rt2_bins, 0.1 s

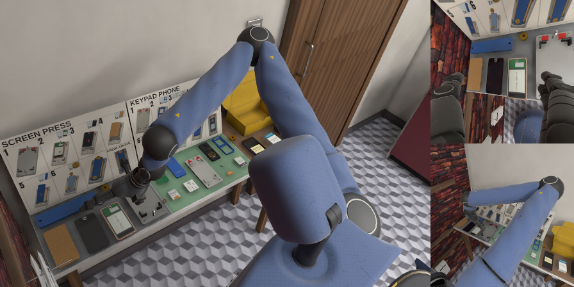R 627 105 143, 45 30 -84, -7 -93 -37, 152, tips 0 -92 177, 15 90 178, -15 90 178. Base. Camera -37 348 1057, 51 -52 -69, -64 -76 9

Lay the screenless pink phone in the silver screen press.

0 130 126 128 125 126 130 0 128 128 128 128 128 128 128 128 128 128 128 128
